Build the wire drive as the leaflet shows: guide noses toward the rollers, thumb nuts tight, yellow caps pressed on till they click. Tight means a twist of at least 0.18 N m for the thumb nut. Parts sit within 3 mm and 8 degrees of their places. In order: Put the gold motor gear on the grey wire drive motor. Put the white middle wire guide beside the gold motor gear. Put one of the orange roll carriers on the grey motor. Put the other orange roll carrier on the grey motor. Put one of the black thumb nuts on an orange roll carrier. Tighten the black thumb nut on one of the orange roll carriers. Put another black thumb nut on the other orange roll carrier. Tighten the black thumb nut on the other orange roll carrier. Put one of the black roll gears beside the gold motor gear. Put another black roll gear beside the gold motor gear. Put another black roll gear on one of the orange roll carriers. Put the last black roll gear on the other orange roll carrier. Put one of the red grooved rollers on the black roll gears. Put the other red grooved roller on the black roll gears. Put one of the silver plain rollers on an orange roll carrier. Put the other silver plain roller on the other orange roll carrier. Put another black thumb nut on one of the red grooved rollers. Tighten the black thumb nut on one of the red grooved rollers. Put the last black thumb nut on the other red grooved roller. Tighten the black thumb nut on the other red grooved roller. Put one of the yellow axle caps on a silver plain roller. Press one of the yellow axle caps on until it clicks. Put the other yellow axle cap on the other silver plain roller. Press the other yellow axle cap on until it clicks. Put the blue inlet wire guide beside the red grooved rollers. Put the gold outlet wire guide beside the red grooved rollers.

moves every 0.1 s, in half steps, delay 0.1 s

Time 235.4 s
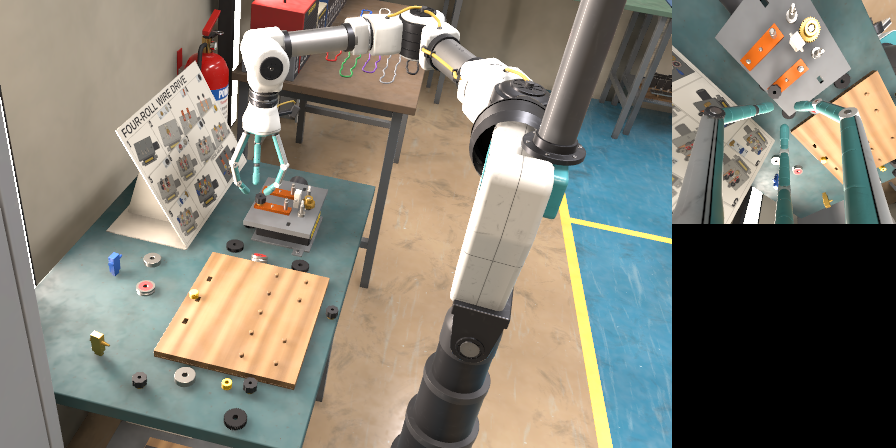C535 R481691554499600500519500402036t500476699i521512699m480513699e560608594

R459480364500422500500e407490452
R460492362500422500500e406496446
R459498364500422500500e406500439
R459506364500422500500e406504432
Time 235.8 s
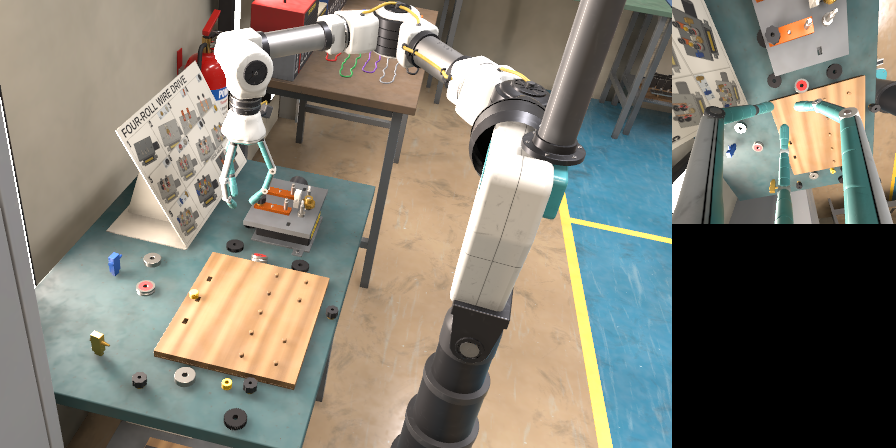C535 R474687532500600499559500419036t500476699i521512699m480513699e544606586

R459510364499422502500
R459516364499422502500
R461520365499422502500
R461524365499422502500
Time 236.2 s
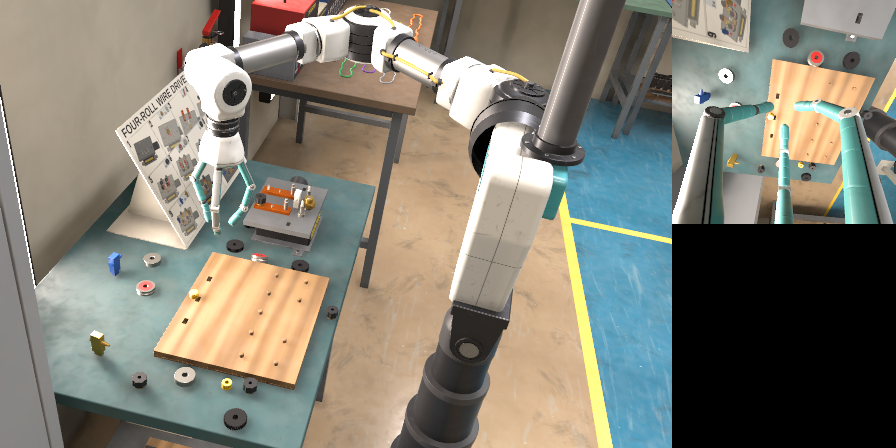C535 R466689508500600499591500458036t500476699i521512699m480513699e525607570

R461528365499422502500
R460530367499422502500
R460534367499422502500
R460536367501422503500
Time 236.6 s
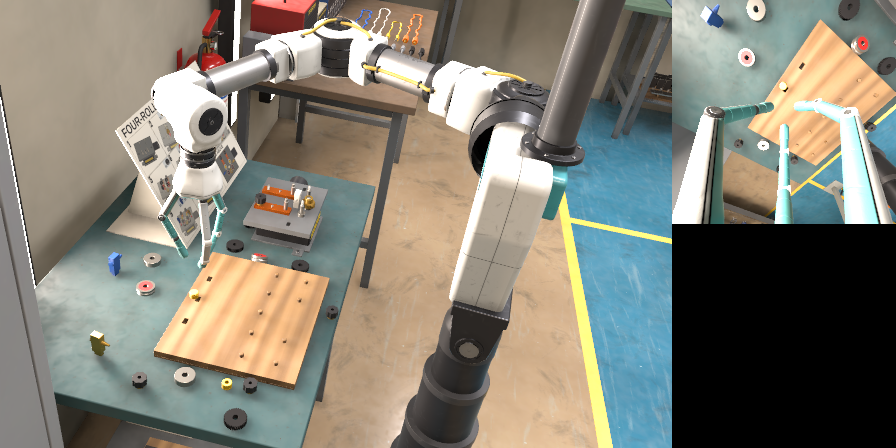C535 R459694486501600499600499501036t500476699i521512699m480513699e512611554

R462538368501422503500
R463542369501422503500
R463548373499422502500
R463552376499424502500
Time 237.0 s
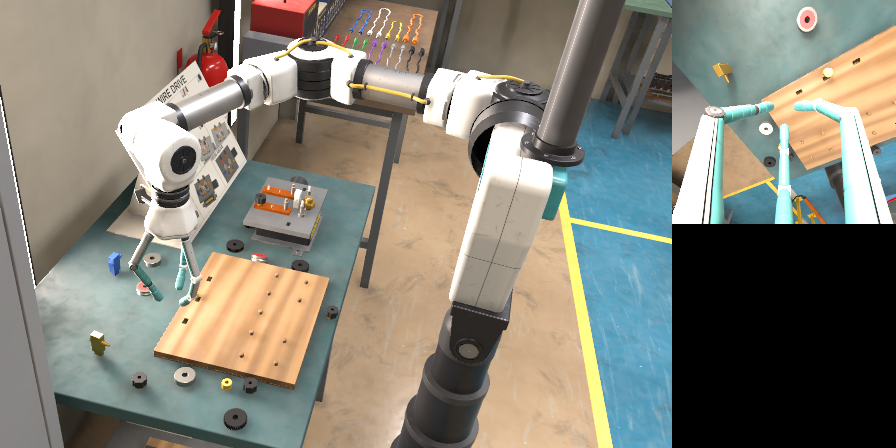C535 R452701465501600499590500544036t500476699i521512699m480513699e503616534

R466556383499426502500
R470558395501434503500
R478556417501446503500
R485552443
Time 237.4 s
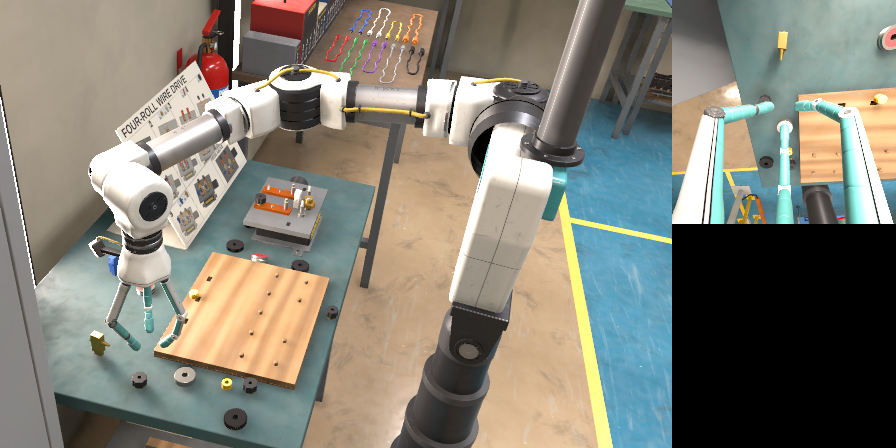C535 R446710447501600500565499576036t500476699i521512699m480513699e499623514

R491540466499484502500
R496524483
hold
hold
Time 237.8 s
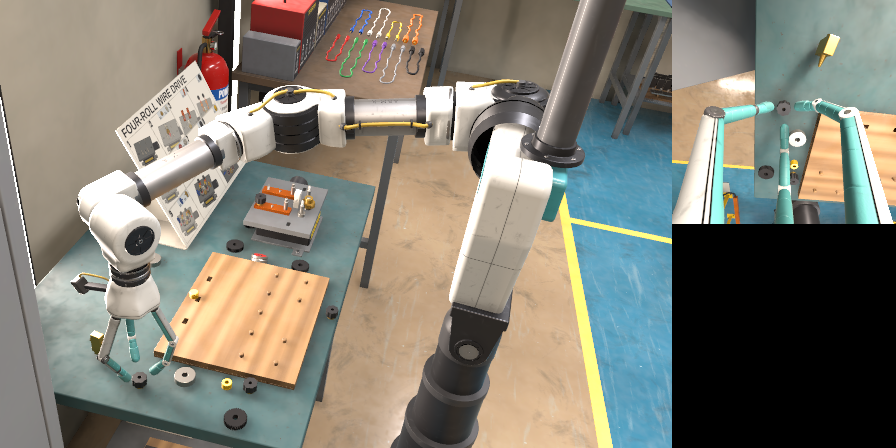C535 R444717441501600500556500583036t500476699i521512699m480513699e499626509

hold
R503506499501500503500
R503514499
R503524499
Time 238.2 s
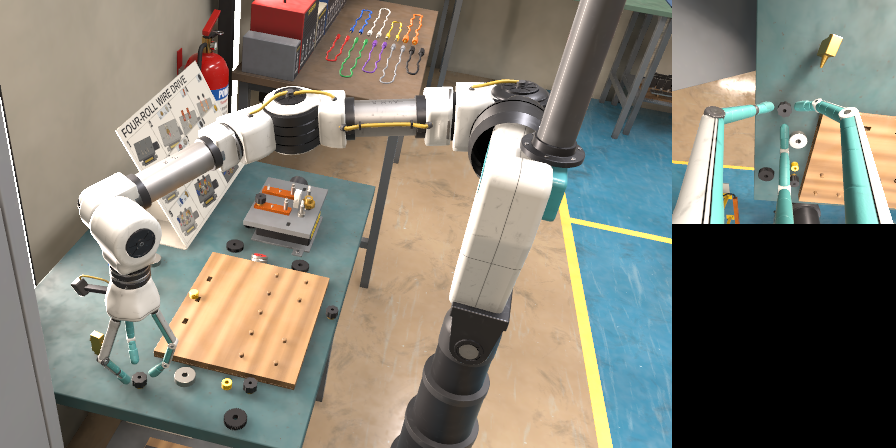C535 R444717441500600500556500583036t500476699i521512699m480513699e499626509

R503526499
R503524499
R503518499
hold
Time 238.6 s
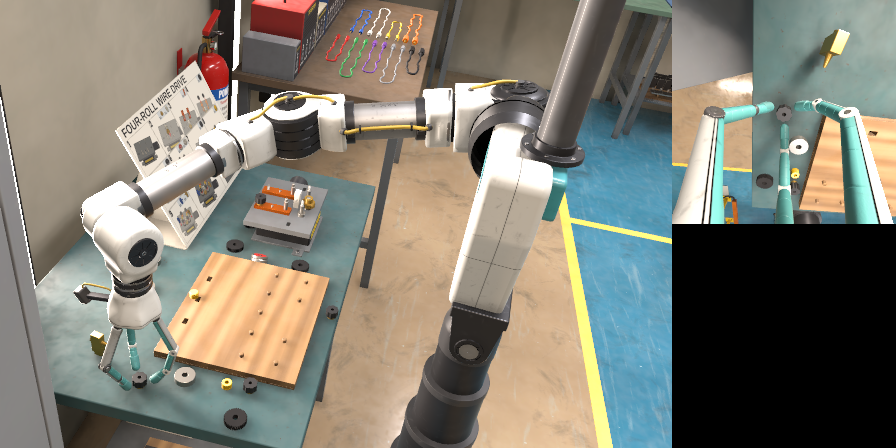C535 R444722441500600500556500583036t500476699i521512699m480513699e500629509

hold
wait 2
Rt500504500i496498500m503497500
hold
Rt500504500i496498500m503497500
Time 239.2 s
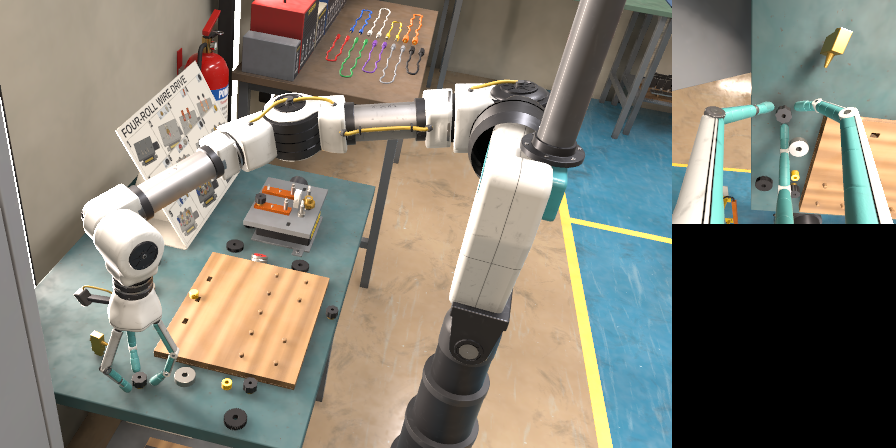C535 R444723441500600500556500583034t500477699i521512699m480512699e500629509

Rt500504500i496498500m504498500
Rt500504500i496498500m504498500
Rt500504500i496498500m504498500
Rt500501500i499499500m501500500
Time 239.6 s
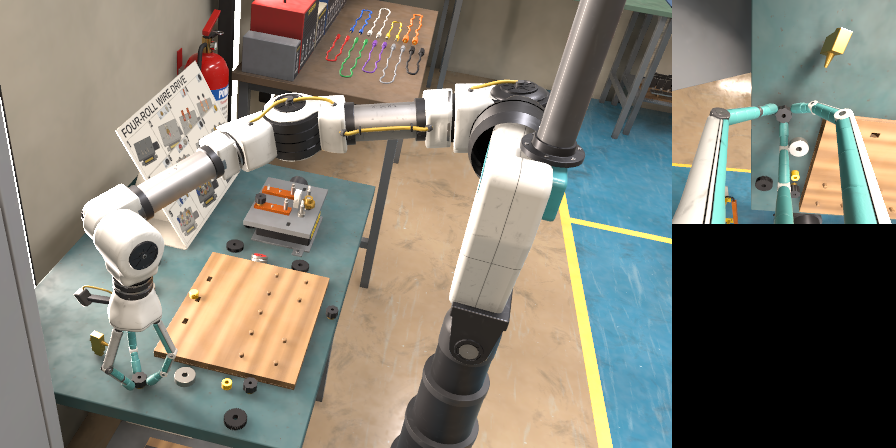C535 R444723441500600500556500583022t500483700i515509700m485509700e500629509

Rt500504498i493496497m507496497
Rt500509497i487492495m512493495
Rt500512496i484491494m515491494
Ri485491494
hold
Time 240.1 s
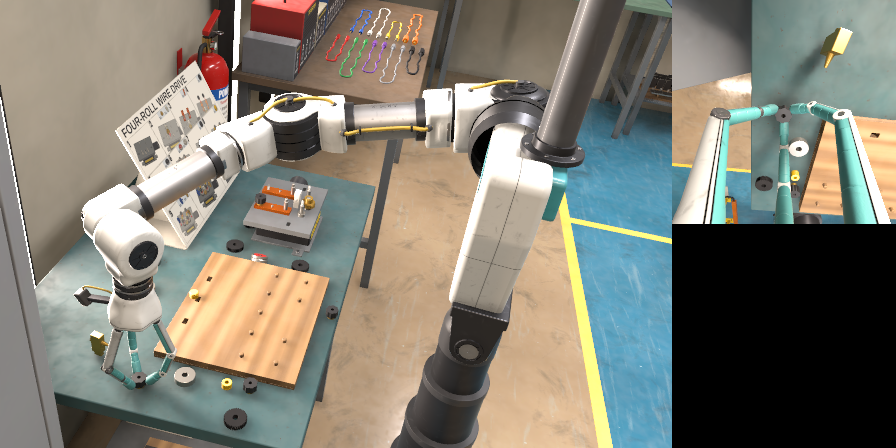C535 R444723441500600500556500583019t500484699i513508699m486508699e500629509

Ri486491495
hold
hold
R504480505
R508462517
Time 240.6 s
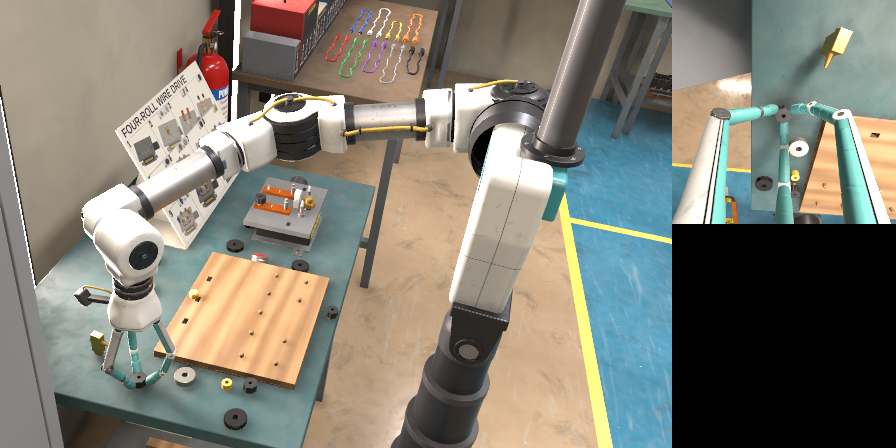C535 R444723441500600500556500583019t500484699i513508699m486508699e500629509

R514446545502486501500
R523442572500472500500
R532446594500458500500
R536450607500452500500
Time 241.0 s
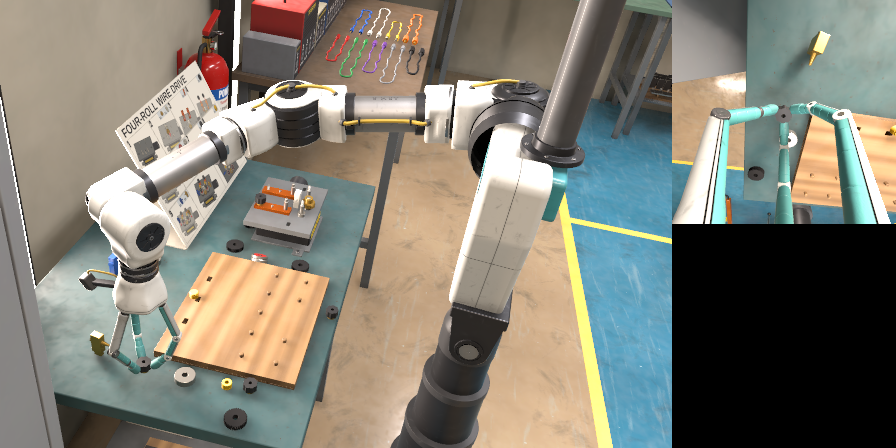C535 R446716447499600500551500586019t500484699i513508699m486508699e500625517

R537456612500450500500
R536458614501450498500
R537462617501450498500e539470609
R538464615501448498500e544470605
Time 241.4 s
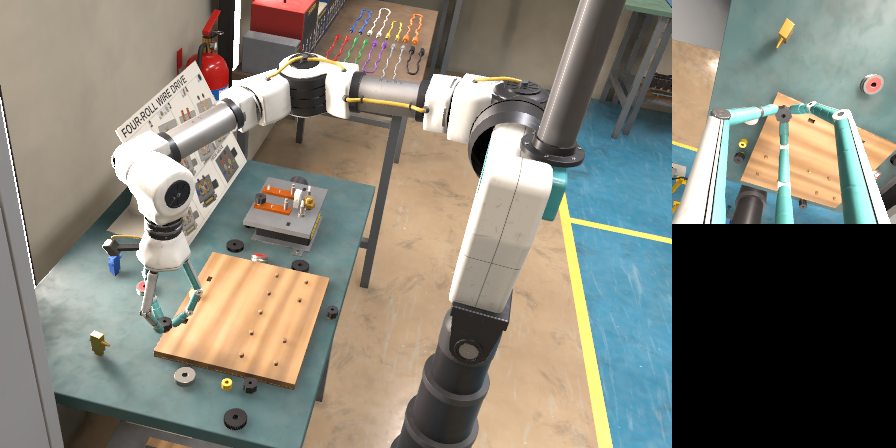C535 R452709465498600499526501597019t500484699i513508699m486508699e504619537

R538468615501448498500
R538470615501448498500m513490495
R537474617501450498500
R537474617501450498500
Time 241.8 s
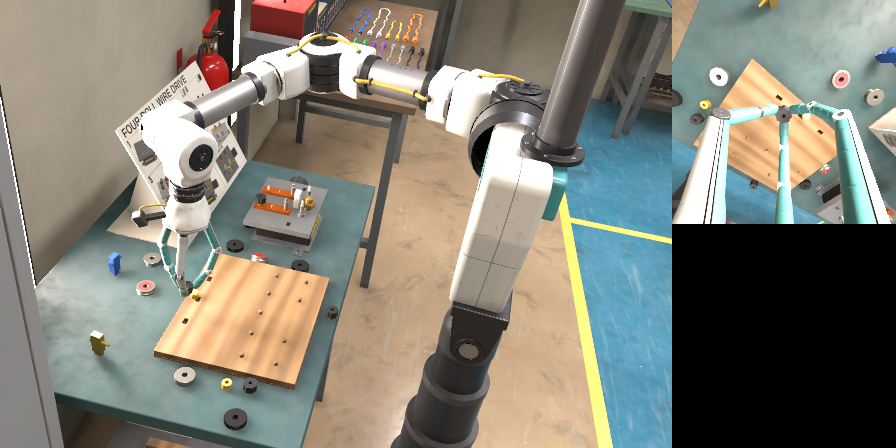C535 R458703487499600499493501600019t500484699i513508699m486508699e515614558

R537474617501450498500i487490495m514491495
R537476617501448498500
R537478617501448498500
R538478618500448500500
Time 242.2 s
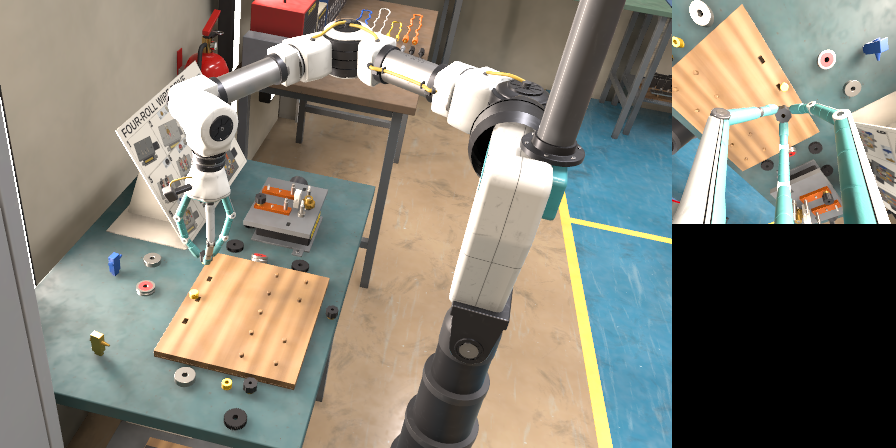C535 R463699504499600499468501595019t500483699i514508699m486508699e523612569

R538480618500450500500
R538480618500450500500e585486567
R537482617501450498500
R537484617503448499500
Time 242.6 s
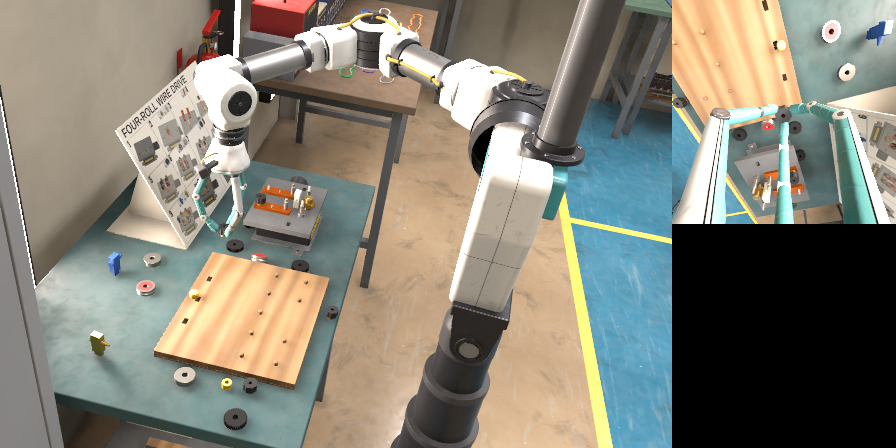C535 R469696524499600499442501582019t500483699i514508699m486508699e537611582

R538486618503448499500
R538486618501448498500
R538490618501450498500
R537492619500450500500
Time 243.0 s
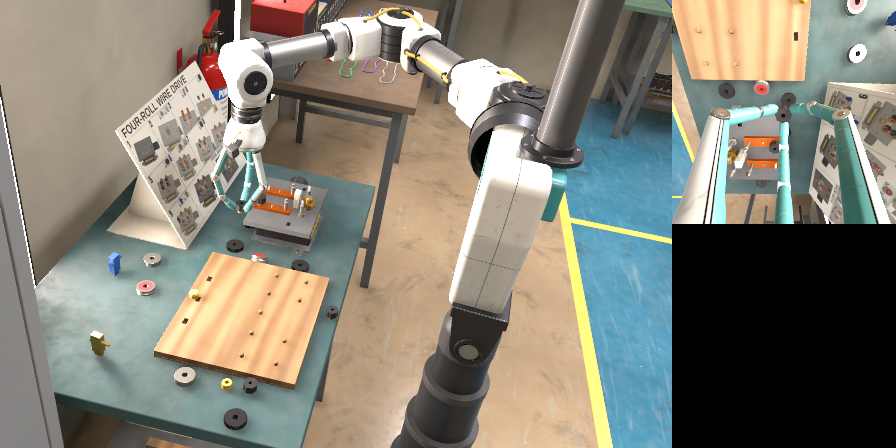C535 R475694544500600499421500561019t500483699i514508699m486508699e551609590

R537496619502450501500e582502532
R538500618502448501500i487491494m512490495e574500526
R536508609503452499500e565500521
R533516600503456499500
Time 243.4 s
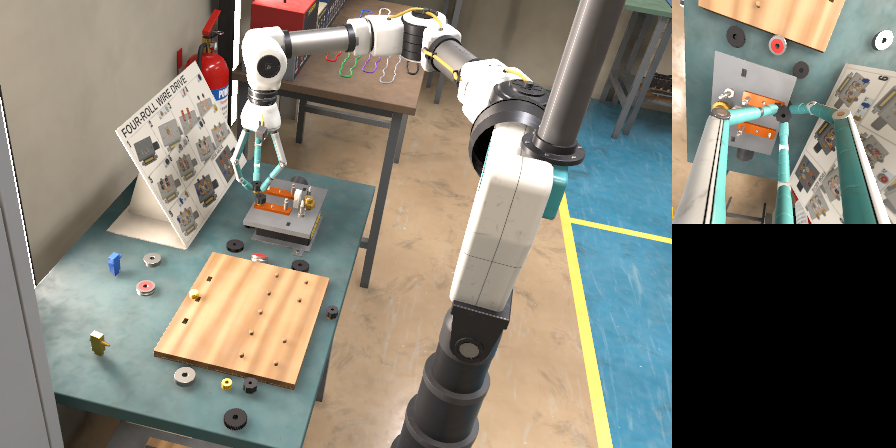C535 R482694566499600499406500533019t500483699i514508699m486507699e567610596

R524524577501470498500
R517526554
R510522528
R505512510502498501500
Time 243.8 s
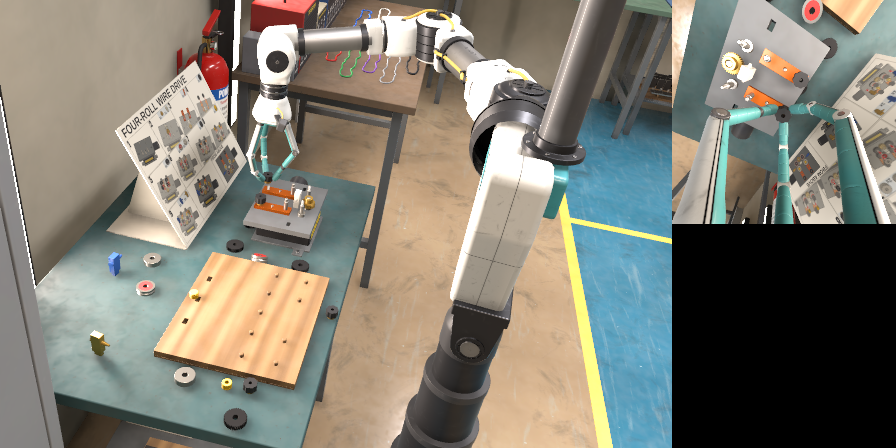C535 R486697578500600499402501518019t500483699i513508699m486507699e572611598

R503502499
hold
hold
hold
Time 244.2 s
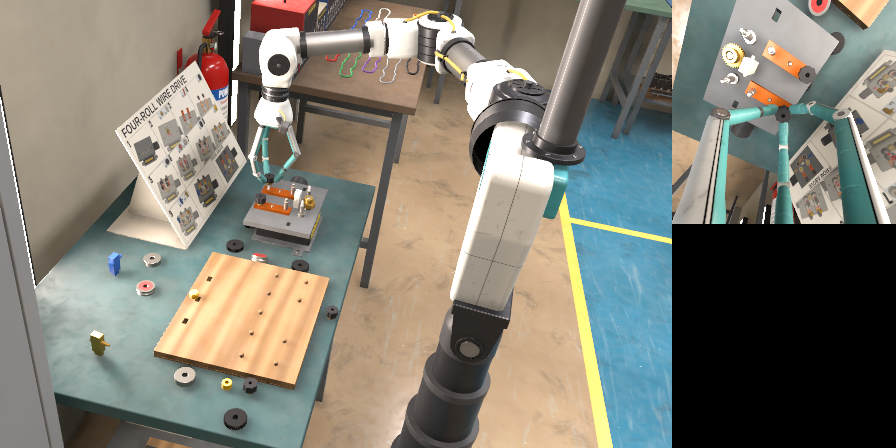C535 R486699580500600500401500517019t500483699i513508699m486507699e572611598

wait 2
R500500496
R499504497
R501508498
R501510498
R502512497
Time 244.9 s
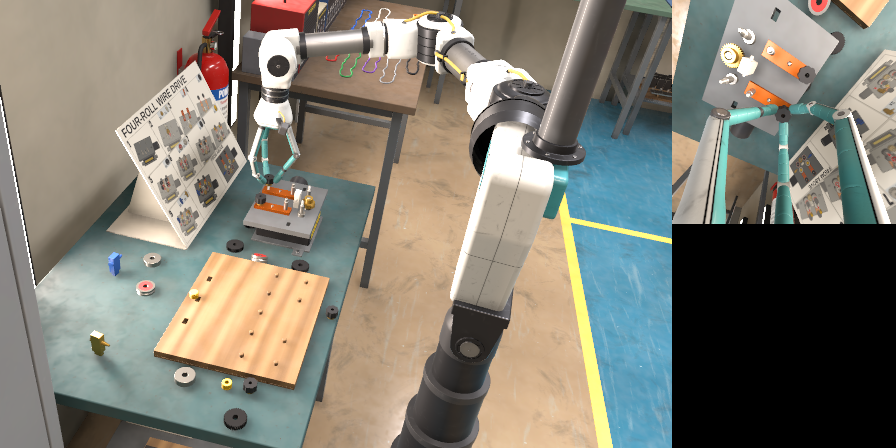C535 R486700580500600500401500517019t500483699i513508699m486507699e572612598

R502512497
R502508497
R502504497i488490495m513491495
hold
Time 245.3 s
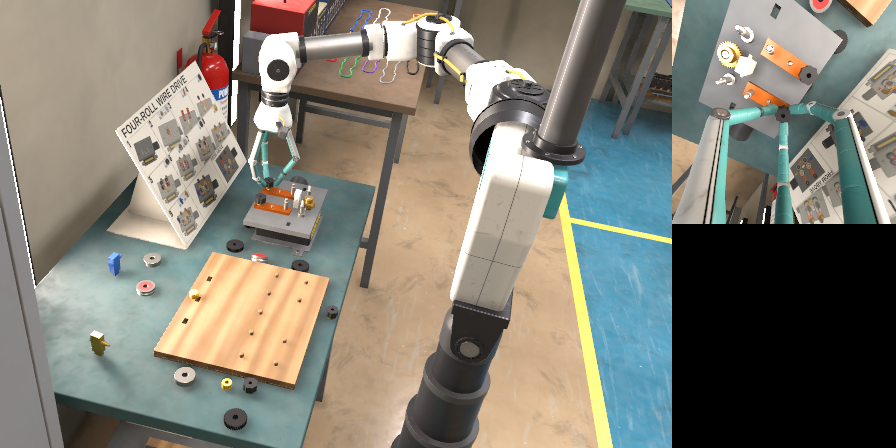C535 R486702580500600500401500517019t500483699i513508699m486507699e572612598

hold
Rt500515495i484488493m517489493
R504500498500508500500t500516495i483488493m518488493
R504500498500546500500
R504500498500590500500m518488492
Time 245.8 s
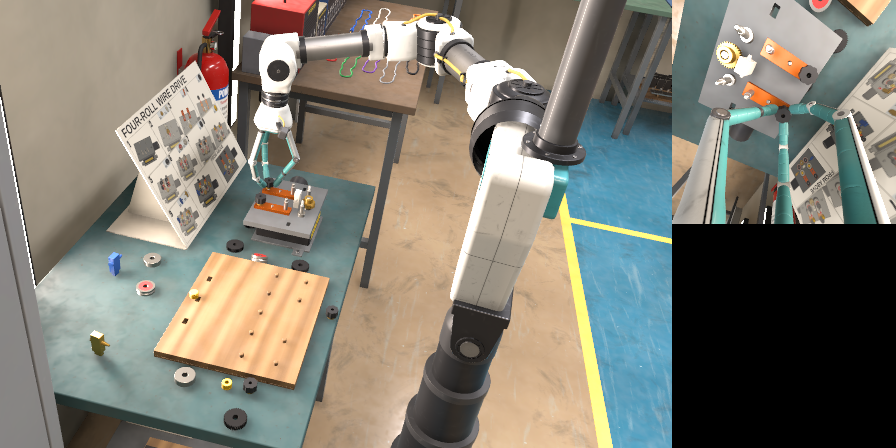C535 R486702580500600500402500519019t500484699i513507699m486507699e572612598

R503500495500624500500e500500500
R503500495500640500500
R503500495500646500500
R503500495500646500500
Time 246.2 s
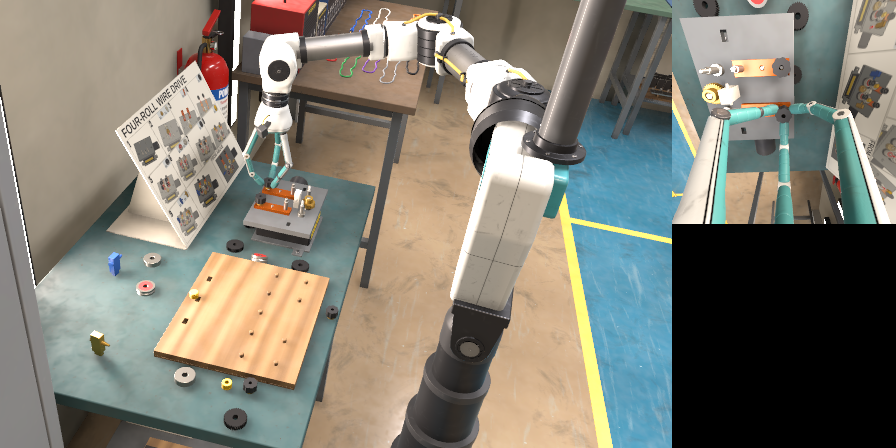C535 R486702580500600500434500575019t500484699i514507699m487508699e572612598

R503500495498648499500i482487492m517486492e496500500
R500500496498648499500
R500500496501648498500
R500500496501646498500
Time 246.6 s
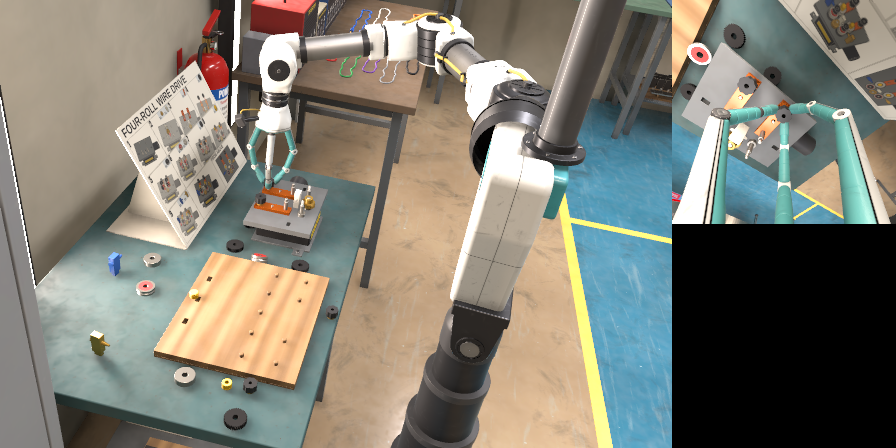C535 R487703580500600499511501599019t500484699i514507699m487508699e572612598

R500500496501646498500m516485493
R500500496500648500500
R500500496500648500500e500500500
R500500496500648500500
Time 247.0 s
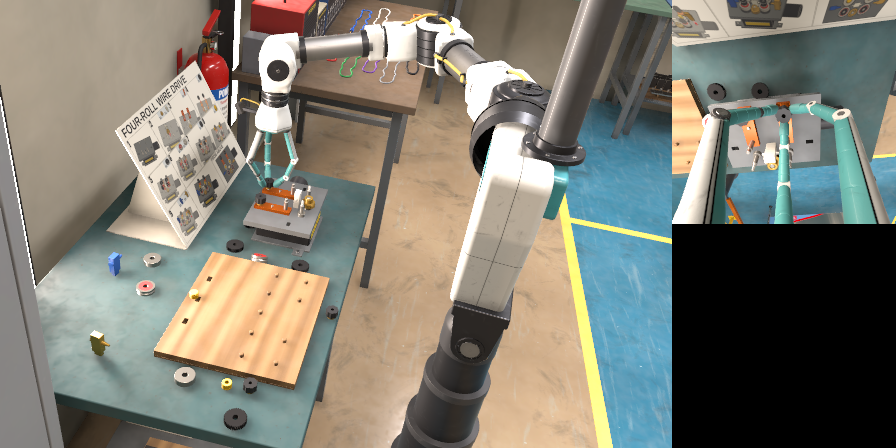C535 R487703580500600500586500551019t500484699i514507699m487508699e572613598

R500500496500646500500
R500500496500646500500
R500500496500648500500
R500500496500648500500e500500500
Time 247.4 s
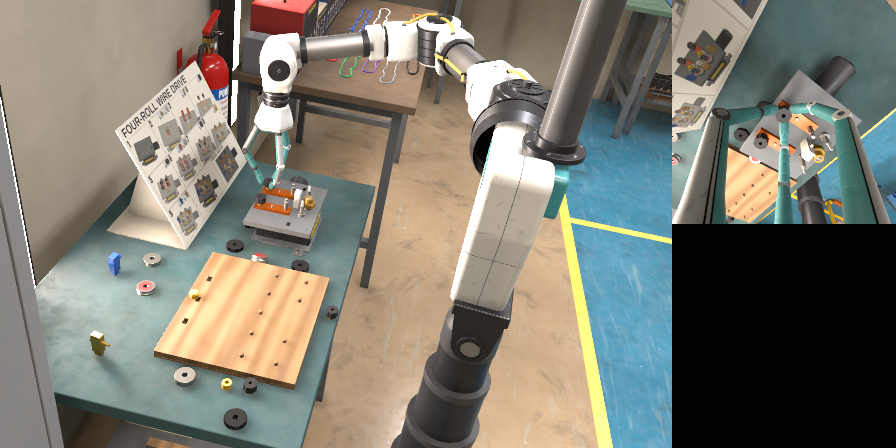C535 R487703580500600499598500482019t500484699i514507699m487508699e572612598

R500500496500648500500i481488492m515484492
R499500497500648500500
R499500497500648500500
R499500497498648499500e500502500
